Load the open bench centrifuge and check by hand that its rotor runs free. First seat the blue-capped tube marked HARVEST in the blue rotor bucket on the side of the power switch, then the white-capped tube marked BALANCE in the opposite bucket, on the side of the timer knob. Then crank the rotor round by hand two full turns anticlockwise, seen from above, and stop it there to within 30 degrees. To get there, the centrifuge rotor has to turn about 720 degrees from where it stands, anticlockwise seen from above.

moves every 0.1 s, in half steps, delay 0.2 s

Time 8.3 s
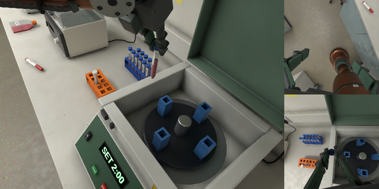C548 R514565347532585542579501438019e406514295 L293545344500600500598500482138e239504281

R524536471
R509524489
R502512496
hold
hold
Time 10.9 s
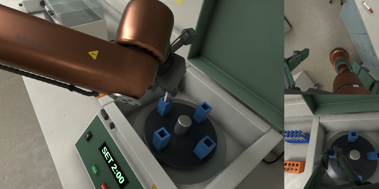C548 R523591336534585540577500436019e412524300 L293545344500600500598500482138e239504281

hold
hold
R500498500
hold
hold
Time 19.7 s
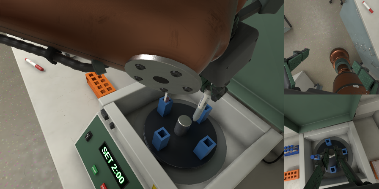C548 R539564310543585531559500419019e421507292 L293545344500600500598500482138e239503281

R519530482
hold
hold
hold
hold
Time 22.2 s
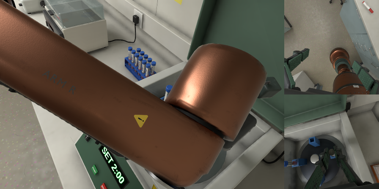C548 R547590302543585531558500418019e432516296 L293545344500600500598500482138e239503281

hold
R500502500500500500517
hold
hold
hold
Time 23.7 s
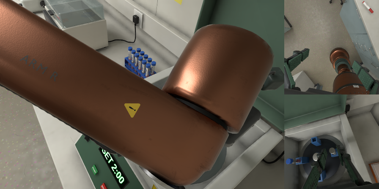C548 R544584301543585531558500419036e429514295 L293545344500600500598500482138e239503281

R399520554484488519500
R398530557482486520500
R403532553484486519500
R414530548487490516500
R432524538489492512500
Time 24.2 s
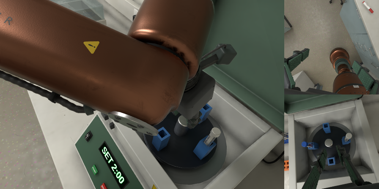C548 R526585311531592525564500423036e418512295 L293545344500600500598500482138e239503281

R451518527
R468510517496496505500
hold
hold
hold
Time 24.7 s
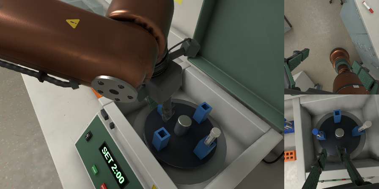C548 R514589317524595521567499426036e410515296 L293545344500600500598500482138e239503281

R500500500
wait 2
R502504499500500500464
R502512499
R500524500
R500536500
R499550498e506518508
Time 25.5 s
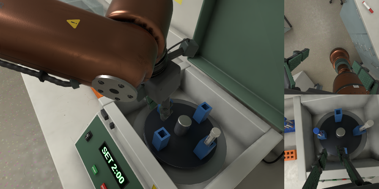C548 R514590318523595521568500426030e410515296 L293545344500600500598500482138e239503281

R500560497
R500560497
R500554497
R500542500
R500530500
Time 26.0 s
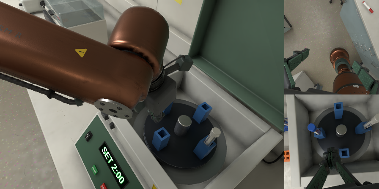C548 R514600317523595521568500426000e411519298 L293545344500600500598500482138e239503281

hold
hold
R500502500501500502500
hold
hold
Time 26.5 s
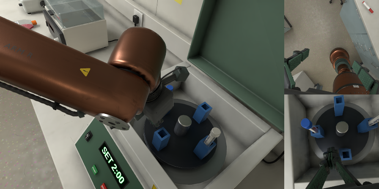C548 R514605317523595521568500426000e411522299 L293545344500600500598500482138e239503281

hold
R500500493
R501498484
R505498472
R510498459
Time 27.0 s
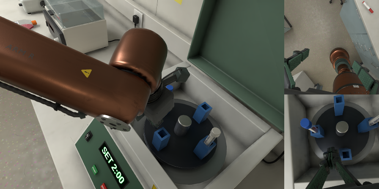C548 R514606317522595521568500426000e412522299 L293545344500600500598500482138e239503281

R523500442
R537500430e541484496
R559500424e564482494
R580500426
R602500440499500498500
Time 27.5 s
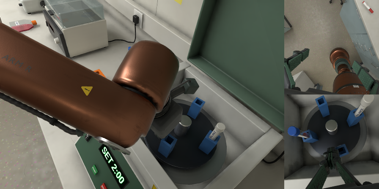C548 R517605308522595521568501426000e415521299 L293545344500600500598500482138e239503281

R616500460
R624500489
R624500516
R614500547
R599500572
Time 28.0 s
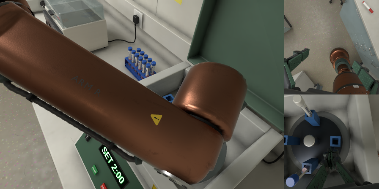C548 R538605299522595521568500427000e435521297 L293545344500600500598500482138e239503281

R577498595
R552498612
R520498623
R491498626
R457500620e470516516
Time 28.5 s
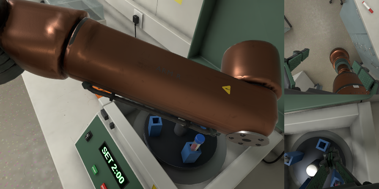C548 R555606315522595520568500426000e451529295 L293545344500600500598500482138e239503281

R432498612
R408498589
R392498566
R379498533
R374500505
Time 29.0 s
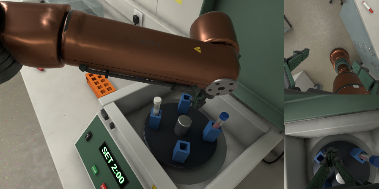C548 R545606336523595520568499426000e446533298 L293545344500600500598500482138e239503281

R378500473
R388500444
R406500419
R426500398e422464486
R454500383
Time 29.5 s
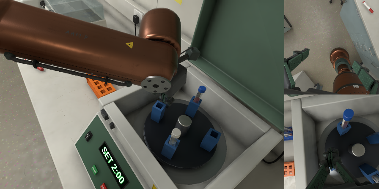C548 R522605335524595521568500426000e422529302 L293545344500600500598500482138e239503281

R483500375
R515502375
R544502381
R571502396
R592500416e604484491
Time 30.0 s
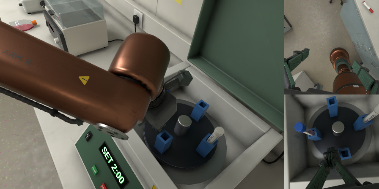C548 R516605312523595521568500427000e412523299 L293545344500600500598500482138e239503281

R611500442
R621500467
R623500497500500500500
R618500525
R604498554
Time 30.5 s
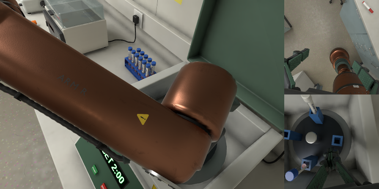C548 R535605299522595521568500427000e432521298 L293545344500600500598500482138e239503281

R589498574
R566498591
R546498600
R520498605
R500498608
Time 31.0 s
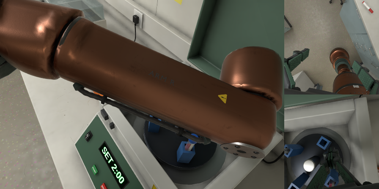C548 R554606311522595520568500427000e450527295 L293545344500600500598500482138e239503281

R478500601
R461500594
R445500582
R435498568
R426498555
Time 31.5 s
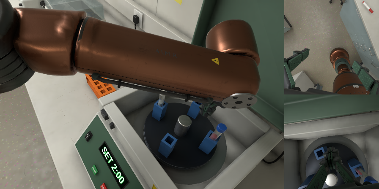C548 R552606330522595521568500427000e451533297 L293545344500600500598500482138e239503281

R423498540
R420500525e426482513
R420498512e425484511
R423498498e427480507
R426500488
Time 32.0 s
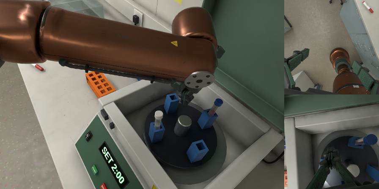C548 R538605340523595521568500427000e438533301 L293545344500600500598500482138e239503281

R432500479
R437500473
R444500466
R451500461
R458500458
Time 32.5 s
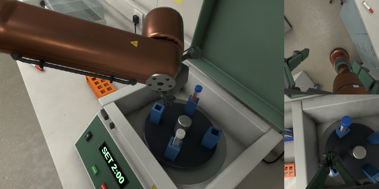C548 R524605337523595522568500427000e424530302 L293545344500600500598500482138e239503281

R466500458
R472500456
R477500457
R483500458
R487498460
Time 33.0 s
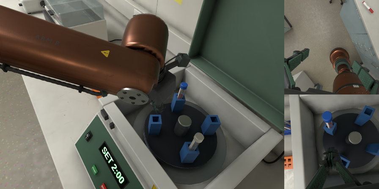C548 R516606329523595521568500427000e414527301 L293545344500600500598500482138e239503281

R490500461
R494500463
R496500466
R499500471
R500500476e502488496
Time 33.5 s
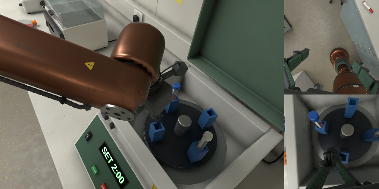C548 R514606321523595521568500427000e411525300 L293545344500600500598500482138e239503281

R501500477
R501500480
R501500484
hold
R501500494
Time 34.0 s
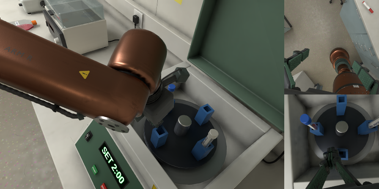C548 R514606317523595521568500427000e411524300 L293545344500600500598500482138e239503281

hold
hold
hold
R502492499
R500480500
R500460500
